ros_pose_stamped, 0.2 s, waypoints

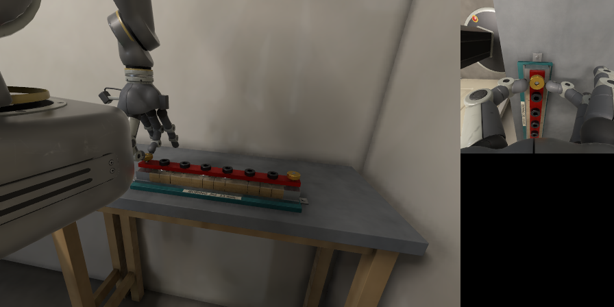R 368 147 75, 1 0 -100, 96 29 1, 32, tips 0 -29 158, 30 111 168, 0 26 160, -30 109 169. Base. Camera 15 -262 268, 85 41 -33, 45 -89 5
pose: {position: {x: 0.3683, y: 0.1473, z: 0.0755}, orientation: {x: 0.595, y: 0.803, z: 0.002, w: 0.002}}
gripper: {position: 0.0317}
thumb: {thumb_x: 0.0000, thumb_y: -0.0287, thumb_z: 0.1582}
index: {index_x: 0.0303, index_y: 0.1110, index_z: 0.1677}
middle: {middle_x: 0.0000, middle_y: 0.0263, middle_z: 0.1603}
ring: {ring_x: -0.0303, ring_y: 0.1091, ring_z: 0.1690}
base: {forward: 0.0000, left: 0.0000, turn_left: 0.000}

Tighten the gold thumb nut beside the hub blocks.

pose: {position: {x: 0.3684, y: 0.1464, z: 0.0760}, orientation: {x: 0.406, y: 0.914, z: 0.000, w: 0.001}}
gripper: {position: 0.0328}
thumb: {thumb_x: 0.0000, thumb_y: -0.0289, thumb_z: 0.1584}
index: {index_x: 0.0303, index_y: 0.1229, index_z: 0.1584}
middle: {middle_x: 0.0000, middle_y: 0.0270, middle_z: 0.1603}
ring: {ring_x: -0.0303, ring_y: 0.1225, ring_z: 0.1589}
base: {forward: -0.0002, left: 0.0000, turn_left: 0.000}
